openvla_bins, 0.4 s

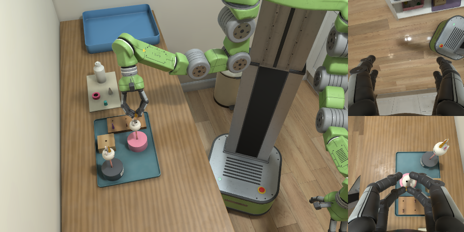R -148 -14 1200, 10 93 34, -97 16 -15, 13, tips 19 -14 146, 18 15 147, -18 8 146, -18 -7 146. L 528 365 1092, -5 66 75, -5 -75 66, 126, tips 18 74 147, 18 -74 147, -18 -74 147, -18 74 147. Base. Camera 1106, 0 -65 -76

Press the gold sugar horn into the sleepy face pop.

129 130 127 128 128 128 26 128 128 128 128 128 128 128 128 128 128 128 128 128 128 128 128 128 128 255 128 128 128 128 128 128 128 128 128 128 128 128 128 128 128
